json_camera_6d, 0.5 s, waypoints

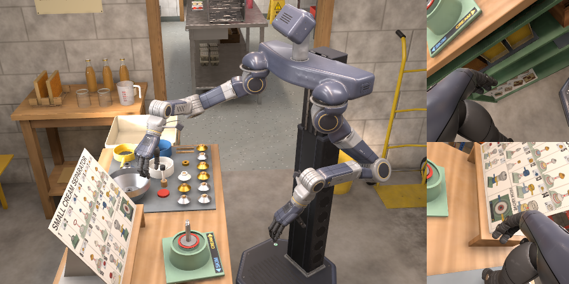R -236 110 1615, 2 87 48, -47 44 -77, 49, tips 15 15 124, 24 79 126, 6 79 125, -10 41 66, -22 39 60. L 276 325 1567, 25 81 53, 96 -29 0, 96, tips 15 12 123, 21 -106 124, 4 -106 125, -13 -107 122, -28 -104 102. Base. Camera 1093, -2 -87 -49
{"right": {"position": [-0.236, 0.110, 1.615], "rotation": [0.885, 0.211, -0.416, -0.466, 0.437, -0.769], "gripper": 0.049, "thumb": [0.015, 0.015, 0.124], "index": [0.024, 0.079, 0.126], "middle": [0.006, 0.079, 0.125], "ring": [-0.010, 0.041, 0.066], "little": [-0.022, 0.039, 0.060]}, "left": {"position": [0.276, 0.325, 1.567], "rotation": [-0.151, -0.507, 0.848, 0.957, -0.289, -0.002], "gripper": 0.096, "thumb": [0.015, 0.012, 0.123], "index": [0.021, -0.106, 0.124], "middle": [0.004, -0.106, 0.125], "ring": [-0.013, -0.107, 0.122], "little": [-0.028, -0.104, 0.102]}, "base": [0.000, 0.000, 0.000]}

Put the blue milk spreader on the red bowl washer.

{"right": {"position": [-0.337, 0.065, 1.784], "rotation": [0.791, 0.282, -0.543, -0.611, 0.395, -0.686], "gripper": 0.050, "thumb": [0.015, 0.014, 0.124], "index": [0.024, 0.080, 0.126], "middle": [0.006, 0.080, 0.125], "ring": [-0.010, 0.041, 0.066], "little": [-0.021, 0.040, 0.059]}, "left": {"position": [0.276, 0.325, 1.567], "rotation": [-0.151, -0.507, 0.849, 0.957, -0.289, -0.002], "gripper": 0.096, "thumb": [0.015, 0.012, 0.123], "index": [0.021, -0.106, 0.124], "middle": [0.004, -0.106, 0.125], "ring": [-0.013, -0.107, 0.122], "little": [-0.028, -0.104, 0.102]}, "base": [0.000, 0.000, 0.000]}
